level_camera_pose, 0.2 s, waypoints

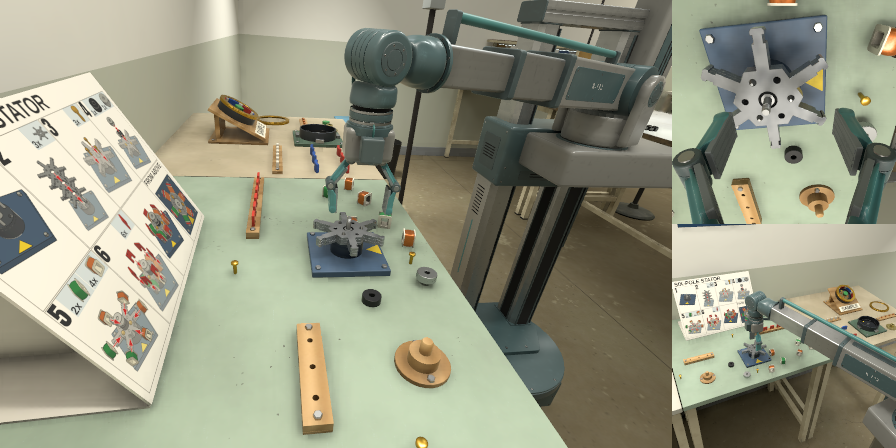R 59 258 552, 0 100 0, 100 0 8, 79. Camera 1204, 3 47 88, 100 -7 0
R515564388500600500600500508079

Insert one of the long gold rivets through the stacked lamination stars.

R527559388500600500600500491041
